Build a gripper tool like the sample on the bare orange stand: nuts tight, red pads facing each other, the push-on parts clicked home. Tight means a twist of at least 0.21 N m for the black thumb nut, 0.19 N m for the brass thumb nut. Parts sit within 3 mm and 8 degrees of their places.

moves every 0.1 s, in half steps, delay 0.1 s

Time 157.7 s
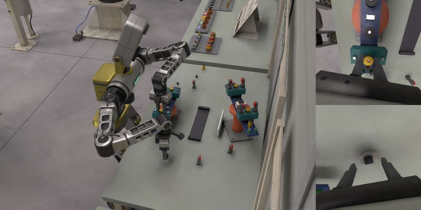C540 R492826541500600500493500400066e427777512 L489804596500600500583500444023e521749661

L503500502498614499500
L503500502498612499500
L503500502501612498500
L504500501501614498500
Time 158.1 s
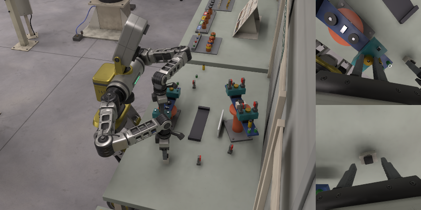C540 R492826541500600500493500400066e427777512 L489804596500600500511500401023e523756660

L504500501498614499500
L504500501498614499500
L504500501498614499500
L503500500498612499500e501510496
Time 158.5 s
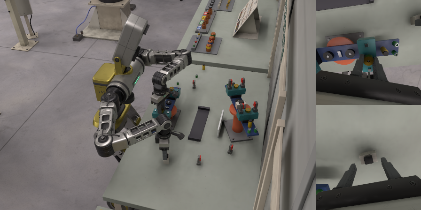C540 R492826541500600500493500400066e427777512 L489804597500600500431500428023e524761659

L503500500498612499500
L503500500498598499511
L503500500500518500500e498480506
L503500500500432500500e495458511
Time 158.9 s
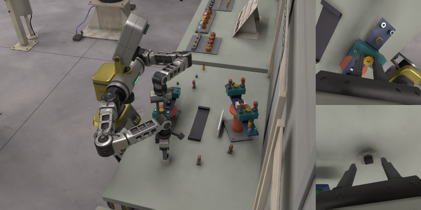C540 R492826541500600500493500400066e427777512 L490804597500600500400500491034e524764658

L498498499498394499500
L498500499500386500500
L500500500500384500500
L500500500500386500500
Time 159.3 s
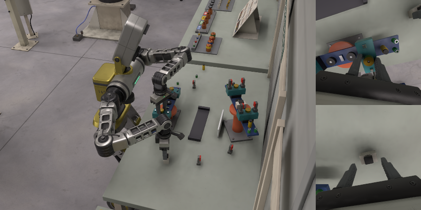C540 R492826541500600500493500400066e427777512 L490804596500600500437500423034e523756660

L500500500500386500500
L500500500499386502500e493470507
L500500500500386500500
L500498500500386500500e495484504
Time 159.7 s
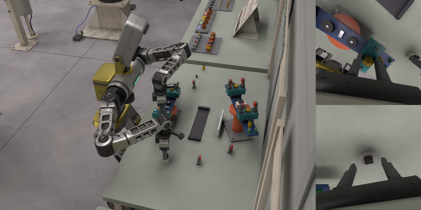C540 R493826541500600500493500400066e427777512 L490804596500600500518500402034e522751661

L500500500500386500500
L500500500499386502500
L500498500500386500500
L499500502500386500500
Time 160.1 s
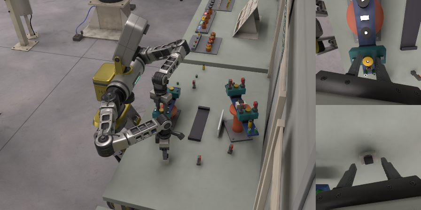C540 R492826541500600500493500400066e427777512 L490804596500600500587500451034e520747662

L500500500500386500500
L500498500500386500500e479464505
L500500500500386500500
L500500500500386500500
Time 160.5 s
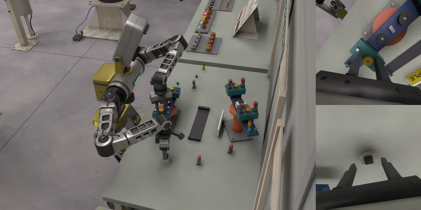C540 R492827541500600500493500400066e427777512 L490804597500600500593500536034e516740663

L500500500500386500500
L500500500500386500500
L500500500500386500500
L500500500500388500500e464460499
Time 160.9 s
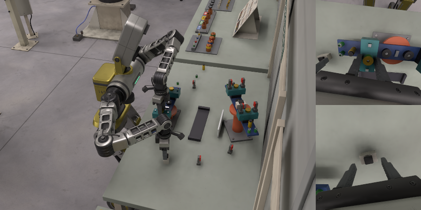C540 R492826541500600500493500400066e427777512 L490804596500600500533500595034e511732663

L500498500500388500500
L500498500500386500500
L500500500500386500500e452464495
L500500500500394500500
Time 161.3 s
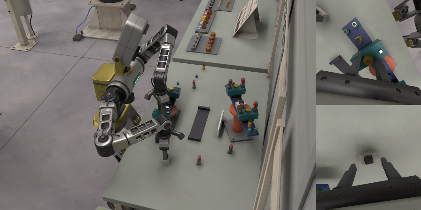C540 R492826541500600500493500400066e427777512 L490804597500600500449500586034e503724663

L500500500500434500500
L500500500
hold
hold
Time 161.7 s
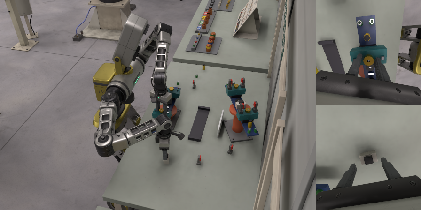C540 R492826541499600500493500400066e427777512 L490804596500600500419500559034e496720662

L500500500500548500466
L500500500500598500500
L500500500500614500500
L500500500500614500500
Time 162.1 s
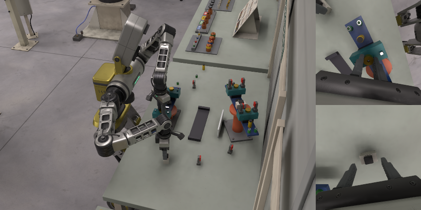C540 R492826541500600500493500400066e427777512 L490804596500600500455500589024e501722663

L500500500500614500500e535532503
L500500500500614500500
L500500500500614500500
L500500500500614500500
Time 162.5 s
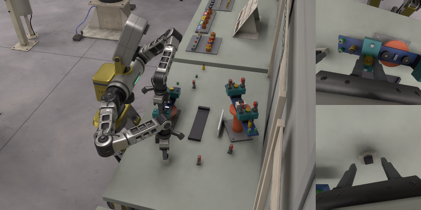C540 R492826541500600500493500400066e427777512 L490804596500600500540500592023e509730663

L502500501500614500500
L502500501500614500500
L500500503500614500500
L502500501500614500500e517528497
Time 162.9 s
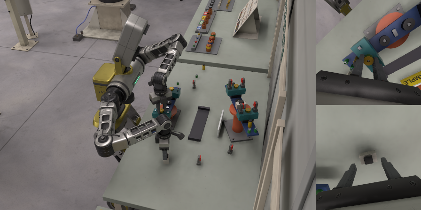C540 R492826541500600500493500400066e427777512 L489804596500600500596500528023e515738663

L502500501500614500500
L502500501500614500500
L503500502500616500500
L503500502500616500500
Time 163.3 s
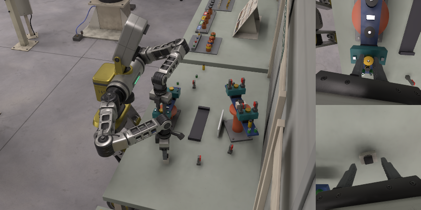C540 R492826541500600500493500400066e427777512 L489804596500600500583500444023e519745662

L503500502500614500500
L503500502498614499500e508522499
L503500502498614499500
L504500501500614500500
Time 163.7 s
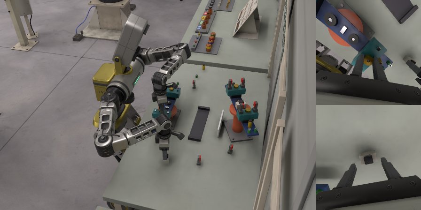C540 R492827541500600500493500400066e427777512 L489804596500600500510500401023e522751661

L504500501500614500500
L504500501498614499500
L503500500498614499500
L503500500500614500500
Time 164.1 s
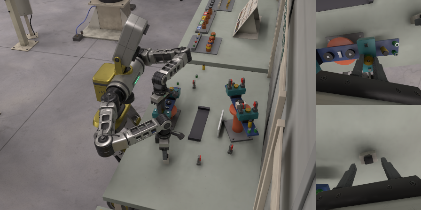C540 R492826541500600500493500400066e427777512 L489804597500600500430500429023e523757660

L503500500500614500500e502512497
L503500500500598500511
L503500500500518500500
L501500498500432500500
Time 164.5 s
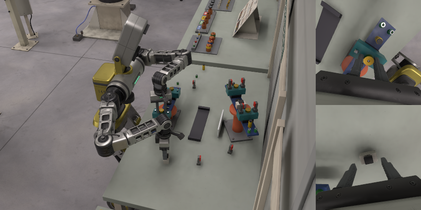C540 R492826541500600500493500400066e427777512 L490804597500600500400500493034e524761659

L498500499500394500500
L499500502500386500500
L499500502500386500500
L500500500500386500500
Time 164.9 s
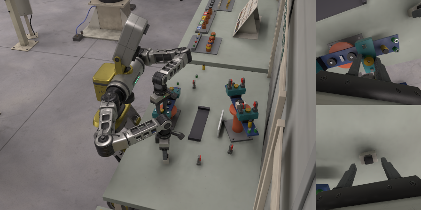C540 R492826541500600500493500400066e427777512 L490804597500600500435500424034e523758660

L500500500500386500500
L500500500500386500500e493472507
L500500500499386502500
L500498500500386500500
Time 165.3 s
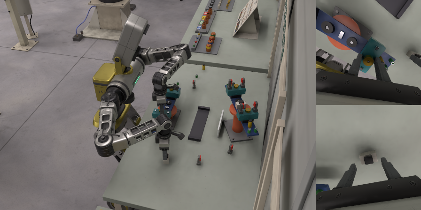C540 R492826541500600500493500400066e427777512 L490804596500600500527500404034e522751661

L500500500500388500500
L498500499500388500500
L500500500500386500500
L500500500500386500500e484464506
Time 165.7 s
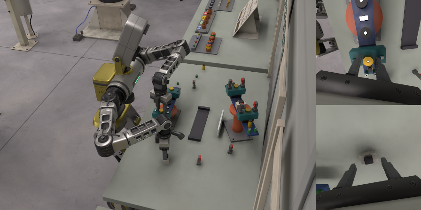C540 R492826541500600500493500400066e427777512 L490804596500600500586500448034e520747662

L500500500500386500500
L500498500500386500500
L500498500500388500500
L500500500500388500500
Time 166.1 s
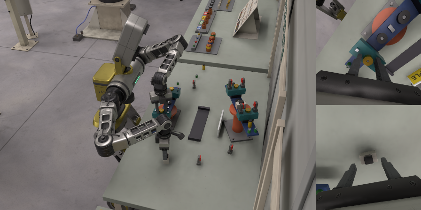C540 R492826541500600500493500400066e427777512 L490804597500600500595500532034e516740663

L500500500500386500500
L500500500500386500500
L500500500500386500500e466460500
L500500500500386500500
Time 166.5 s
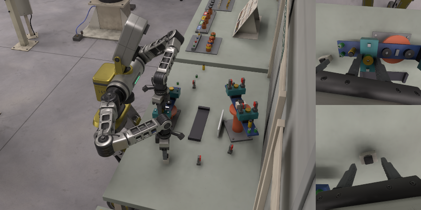C540 R492826541500600500493500400066e427777512 L490804596500600500536500593034e511733663

L500498500500388500500
L500500500500388500500
L500500500500386500500
L500500500500394500500
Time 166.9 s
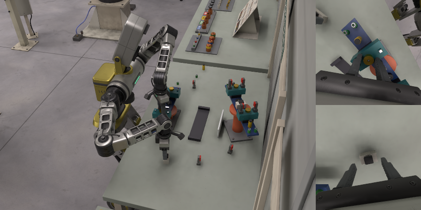C540 R492826541500600500493500400066e427777512 L490804596500600500452500588034e503724663

L500498500500436500500
L500500500500478500500
hold
hold
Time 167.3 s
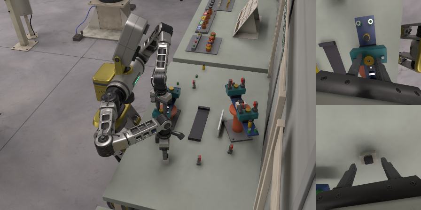C540 R492826541500600500493500400066e427777512 L490804596500600500421501562034e497720662

L499500502500546500466
L500500500500592500500
L500500500500606500500
L500500500500606500500
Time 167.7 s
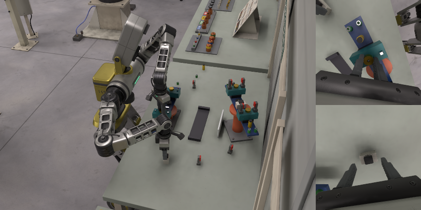C540 R492826541500600500493500400066e427777512 L490804596500600500456500590024e501723663

L500500500500606500500
L500500500500606500500
L502500501500606500500
L502500501500606500500
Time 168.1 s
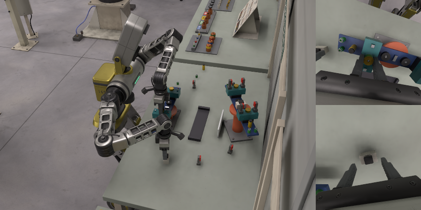C540 R492826541500600500493500400066e427777512 L489804596500600500535500594023e509730663

L502500501500606500500
L502500501500606500500
L502500501500604500500e517526497
L502500501500604500500
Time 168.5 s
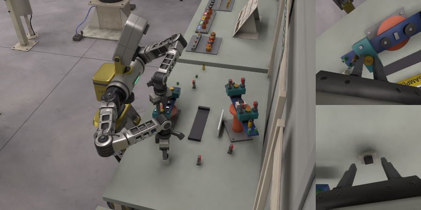C540 R492826541500600500493500400066e427777512 L489804596500600500592500539023e515738663

L502500501500606500500
L502500501500606500500
L502500501500606500500
L502500501498606499500
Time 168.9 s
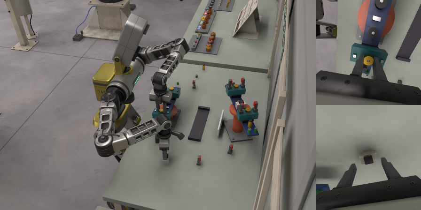C540 R492826541500600500493500400066e427777512 L489804596500600500592500461023e519744662

L502500501498606499500
L502500501500604500500
L502500501500588500500e506514499
L502500501500572500500
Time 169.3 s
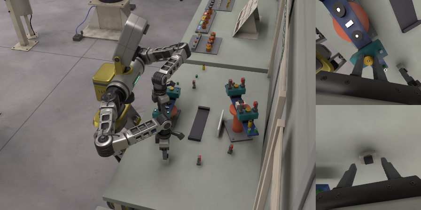C540 R492826541500600500493500400066e427777512 L489804596500600500537500407023e521751661

L502500501500566500500
L502500501500564500500
L502500501500564500500
L503500500500564500500
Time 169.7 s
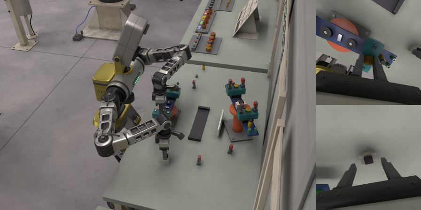C540 R492826541500600500493500400066e427777512 L489804596500600500481500402023e523755660

L503500500500564500500
L503500500500564500500
L503500500498564499500
L503500500498562499500
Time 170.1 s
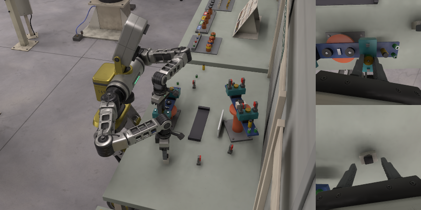C540 R492826541500600500493500400066e427777512 L489804596500600500442500419023e523757660

L503500500500548500500
L503500500500532500500
L503500500500524500500
L500500500500492500500
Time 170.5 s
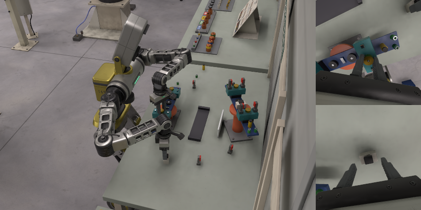C540 R492826541500600500493500400066e427777512 L489804596500600500420500440023e523759659

hold
hold
hold
hold
L500500500500506500500
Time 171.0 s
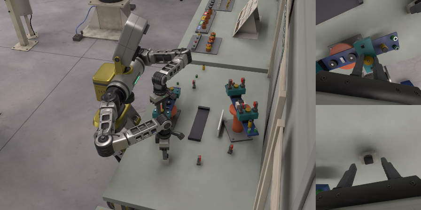C540 R492826541500600500493500400066e427777512 L489804596500600500422500437023e523759659

L500500500500514500500
L500500500500514500500
hold
hold
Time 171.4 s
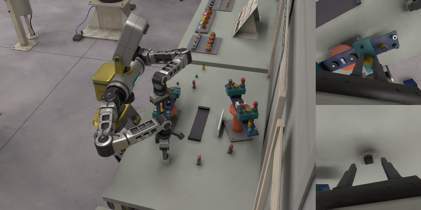C540 R492826541500600500493500400066e427777512 L489804596500600500419500441023e523759659

R503518500 L500500500500502500511
R504536498500502500500 L500498500
R501544498 L502484501
R500542500 L501466508
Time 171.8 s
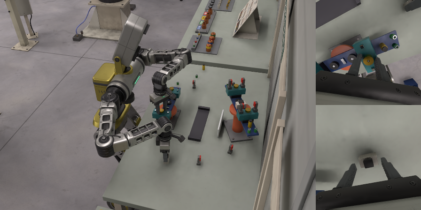C540 R493832540499600500493500400066e427778512 L489804596500600500419500442034e523759659

R500532500 L512458538
R500518500 L525458572502496501500e518460574
R502506501 L534466600503488502500e523462602
R500500500500500500460 L533476615503482502497e525488613
